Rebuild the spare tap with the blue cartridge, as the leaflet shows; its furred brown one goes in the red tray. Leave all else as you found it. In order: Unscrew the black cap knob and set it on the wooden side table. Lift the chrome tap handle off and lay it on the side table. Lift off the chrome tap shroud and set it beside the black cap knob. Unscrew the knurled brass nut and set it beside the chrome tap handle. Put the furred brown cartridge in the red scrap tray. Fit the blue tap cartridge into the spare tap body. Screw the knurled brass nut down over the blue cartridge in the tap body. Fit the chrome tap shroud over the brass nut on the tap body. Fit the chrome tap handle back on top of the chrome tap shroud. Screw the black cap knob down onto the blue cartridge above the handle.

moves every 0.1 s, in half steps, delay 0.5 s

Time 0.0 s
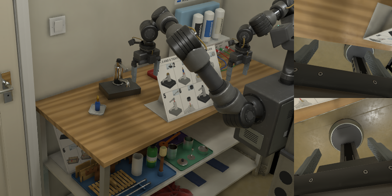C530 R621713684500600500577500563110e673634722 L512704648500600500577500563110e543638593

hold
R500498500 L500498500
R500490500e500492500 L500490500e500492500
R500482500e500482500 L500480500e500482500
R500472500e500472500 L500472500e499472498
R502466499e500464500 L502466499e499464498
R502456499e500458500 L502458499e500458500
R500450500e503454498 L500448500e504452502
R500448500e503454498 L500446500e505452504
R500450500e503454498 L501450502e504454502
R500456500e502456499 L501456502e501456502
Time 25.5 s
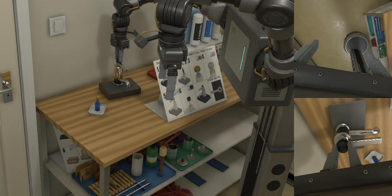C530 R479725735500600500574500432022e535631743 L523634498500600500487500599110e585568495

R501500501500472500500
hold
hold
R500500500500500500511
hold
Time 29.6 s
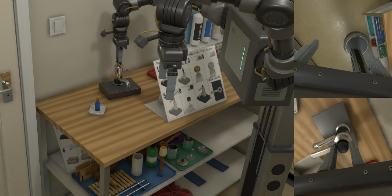C530 R479725735500600500467500594023e536637744 L523634498500600500487500599110e585568495

R500498500500412500500
R500498500500388500500
R500498500500384500500
R500498500500384500500e496478493
R500498500500384500500
R500498500500384500500e500494500
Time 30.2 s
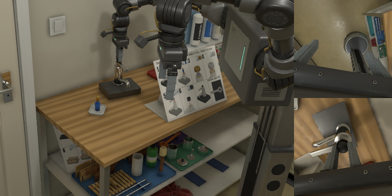C530 R479725735500600500447500585022e535635744 L523634498500600500487500599110e585568495

R500498500500384500500
R500498500500384500500
R501498501500384500500e499498499
R500498500500384500500
R500498500500384500500e500500500
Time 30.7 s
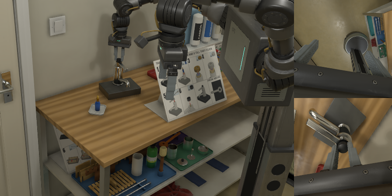C530 R479725735500600500400500497022e535632743 L523634498500600500487500599110e585568496

R500498500500384500500e500504500
R500498500500382500500
R500498500500384500500e500500500
R500498500500384500500
R500498500500384500500e500500500
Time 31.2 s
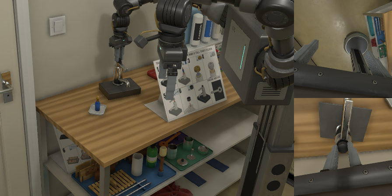C530 R479725735500600500452500412022e535631743 L523634498500600500487500599110e585568495

R500498500500382500500
R500498500500384500500e501502501
R500498500500384500500
R500498500500382500500
R500498500500390500500
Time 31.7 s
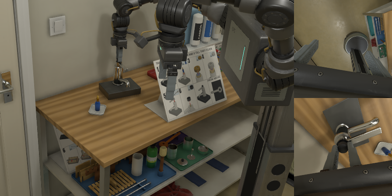C530 R479725735500600500551500414022e535631743 L523634498500600500487500599110e585568495

R500498500500428500500
hold
hold
R500500500500500500500
hold
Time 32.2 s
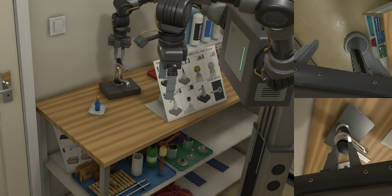C530 R479725735500600500600500501022e534629742 L523634498500600500487500599110e585569496

R500500500500500500511
hold
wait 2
R501498501500508500500
R503498500500546500500
R503500500500588500500
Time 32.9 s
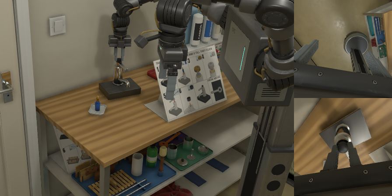C530 R479725735500600500598500522025e534629742 L523634498500600500487500599110e585569496

R500502500500610500500
R499500501500616500500
R500500500500616500500
R501500499500616500500
R500498500500614500500
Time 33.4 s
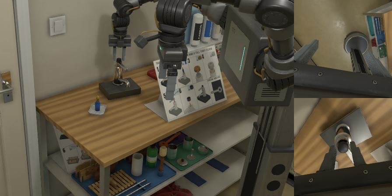C530 R479725735500600500600500501033e535630743 L523634498500600500487500599110e585569496

R500500500500616500500
R500500500500614500500e500502497
R500500500501614499500
R499498499500614500500e500500500
R501500499500616500500e501496501
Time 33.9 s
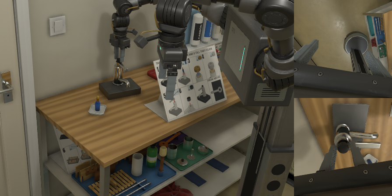C530 R479725735500600500552500415033e536635744 L523634498500600500487500599110e585569496

R500498500500616500500
R500500500501616499500e497498500
R501502501500616500500
R500500500500614500500e500492500
R501498499500616500500
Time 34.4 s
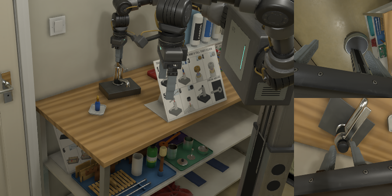C530 R479725735500600500454500411033e536636744 L523634498500600500487500599110e585568495

R500498497500616500500e500498500
R503500500500614500500
R500500500500614500500e500500497
R501500501500616500500e500496497
R500500500500608500500
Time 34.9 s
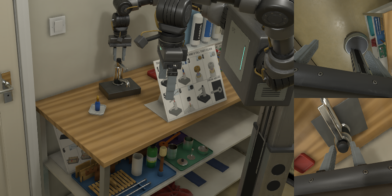C530 R479725736500600500400500494033e536635744 L523634498500600500487500599110e585568495

R500500500500570500500
hold
hold
R500500500499500499467
hold
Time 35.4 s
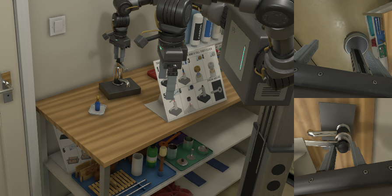C530 R479725735500600500444500583033e536636744 L523634498500600500487500599110e585569496

hold
hold
R500498500501492501500
R500498500501454501500
R500498500500412500500e497482497
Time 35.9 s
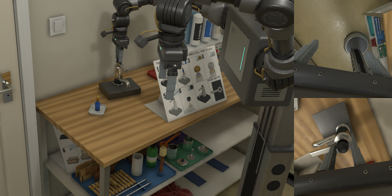C530 R479725735500600500462500593023e535637744 L523634498500600500487500599110e585568496

R500498500500390500500
R500498500500386500500
R500498500500384500500
R500496500500386500500
R500496500500384500500
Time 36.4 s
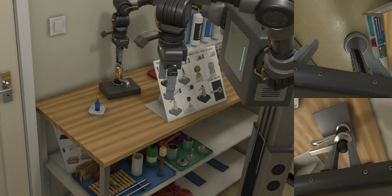C530 R479725735500600500443500582022e535635744 L523634498500600500487500599110e585568495

R500496500499384501500
R500496500499384501500
R500496500500386500500e503498503
R500496500500384500500
R500494500499386501500e504500504
